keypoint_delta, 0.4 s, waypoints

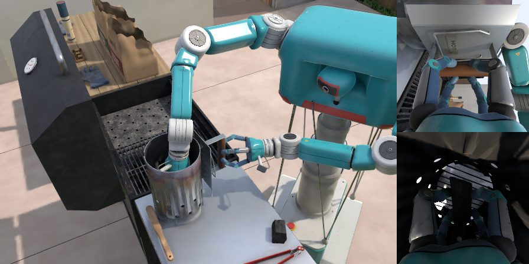R -113 920 758, -13 98 -16, -10 15 98, 50, tips 0 -33 122, 27 0 122, 0 31 123, -30 0 122. L 43 858 846, -100 0 -8, 6 -71 -71, 33, tips 0 24 122, 25 0 123, 0 -22 122, -22 0 122. Camera 1016, -3 67 74, 100 5 0

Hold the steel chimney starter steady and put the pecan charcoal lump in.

R499503500499502515502498486t500508498i490500497m500487496r512500497 L500500500500511510502490489t500486494i475494487m500523488r522494488
